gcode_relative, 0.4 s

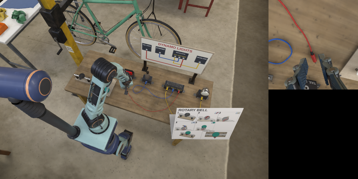R 410 -49 918, 25 17 -95, -58 81 0, 28. Base. Camera -160 -368 2066, 44 19 -88, 33 -94 -4

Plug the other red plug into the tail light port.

G91 G1 X4.6 Y4.3 Z-18.1 A-0.4 B0.0 C0.5 S28.5
